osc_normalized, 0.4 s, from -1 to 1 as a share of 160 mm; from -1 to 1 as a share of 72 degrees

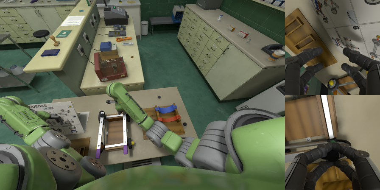R 413 86 147, 0 0 -100, 99 -16 0, 0, tips 19 -5 145, 18 4 144, -18 5 145, -18 -2 145. L 355 523 168, -8 -13 -99, 84 -54 0, 38, tips 18 27 146, 18 -27 146, -18 -27 146, -18 27 147. Base. Head -8 56. Camera 103 -7 792, 55 -8 -83, -14 -99 0

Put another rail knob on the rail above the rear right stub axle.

[0.000, 0.000, 0.000, 0.000, 0.000, 0.000, 0.56, -0.002, -0.121, 0.021, 0.000, 0.153, 0.036, 0.000, 0.150, 0.035, 0.000, -0.176, 0.036, 0.000, 0.000, 0.000, 0.000, 0.000, 0.000, 0.38, 0.000, 0.000, 0.000, 0.000, 0.000, 0.000, 0.000, 0.000, 0.000, 0.000, 0.000, 0.000, 0.000, 0.000, 0.000, 0.000, 0.000]
